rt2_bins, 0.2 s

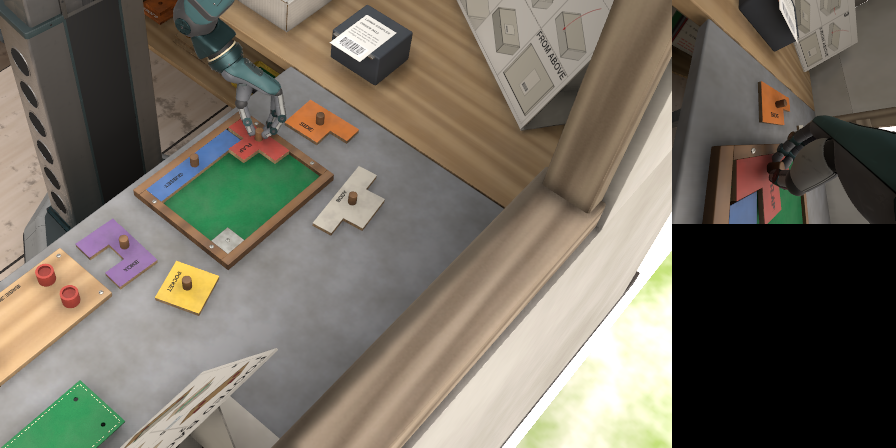R 384 73 42, 33 -32 -89, 69 72 -1, 9, tips 15 35 124, 24 59 125, 7 60 125. Base. Camera 1255 -688 1311, -39 45 -80, 69 72 7

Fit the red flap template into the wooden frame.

0 128 126 127 128 128 126 255 128 128 128 128 128 128 128 128 128 128 128 128
